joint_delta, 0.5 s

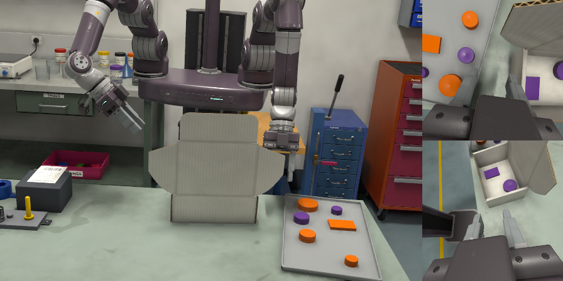R joints 8 42 6 96 -130 -62 41, 471 -91 221, -10 69 -71, 99 13 -1, 36. L joints 21 34 19 121 -17 -21 5, 440 306 113, 44 5 -90, 14 -99 1, 51. Torso joints 807. Base. Camera 1712 343 657, -93 -17 -34, -20 98 5

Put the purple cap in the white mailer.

R500500500501500500499500 L617610457402279499572500 B500500500
